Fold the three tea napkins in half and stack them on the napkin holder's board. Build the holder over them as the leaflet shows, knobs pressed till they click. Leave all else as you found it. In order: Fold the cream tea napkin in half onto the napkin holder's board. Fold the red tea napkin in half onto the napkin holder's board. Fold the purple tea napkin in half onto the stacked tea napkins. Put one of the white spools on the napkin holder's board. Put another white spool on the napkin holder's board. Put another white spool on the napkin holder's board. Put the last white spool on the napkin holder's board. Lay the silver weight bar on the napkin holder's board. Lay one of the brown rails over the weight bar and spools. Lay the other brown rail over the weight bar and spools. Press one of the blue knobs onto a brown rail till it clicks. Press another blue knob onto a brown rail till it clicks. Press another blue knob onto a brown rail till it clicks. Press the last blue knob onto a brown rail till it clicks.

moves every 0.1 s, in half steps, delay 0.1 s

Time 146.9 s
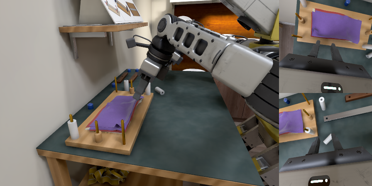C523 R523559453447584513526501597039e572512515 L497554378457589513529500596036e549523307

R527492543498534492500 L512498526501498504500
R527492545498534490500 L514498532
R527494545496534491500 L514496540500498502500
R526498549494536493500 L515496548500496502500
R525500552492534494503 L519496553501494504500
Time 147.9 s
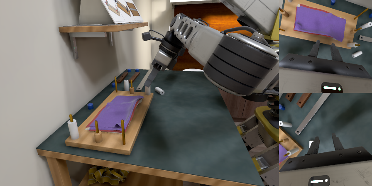C523 R537557478475592529579503561042e585512527 L506552402451586511522500598036e537515326

R527498551492534494500e537504526 L518496559500496502500
R526498549492534494500e539502524 L518496559503494503500
R524500550492534494500e542496521 L518496559503494503500
R524500548492534494500e540500519 L516496558501494504500
R523498544490534494500e533506517 L514498558501494504500
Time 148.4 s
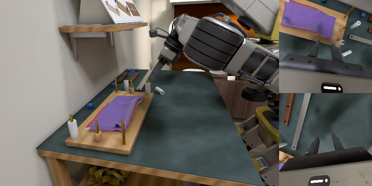C523 R544557492489596527595501533042e596512533 L511551418448585509517500599036e532509343

R520500541489534496500 L509504557500494502500
R517500535489534498500 L506506558500496502500
R517500529488534501500 L500508560500496502500
R516500525488534501500 L497508558500494502500
R514500525488534503500 L495510559500494502500
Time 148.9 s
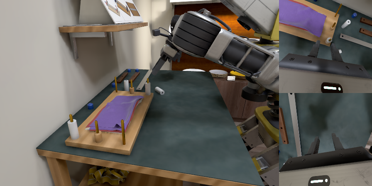C523 R549557502499598518600501501042e604516538 L512552433446584506512500599036e530508361

R512502524488534503500 L495510559500494502500
R512500524488534501500 L495510559500494502500
R514500523488532501500 L495510557500494502500
R513500522488532503500 L493512555500496502500
R511500520488534503500 L492510551500496502500
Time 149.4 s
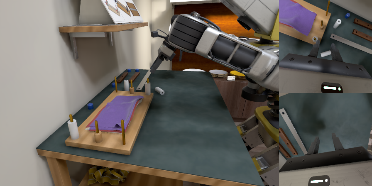C523 R552557508501600507595501470042e612521541 L511555449444583503506500600036e532509378

R508500517488530503500 L486510544500496502500
R507500513490526502500 L480512536500496502500
R504500509494522501500 L471516523
R501500504496520501500 L466516514
R500500502497518503500 L461516507
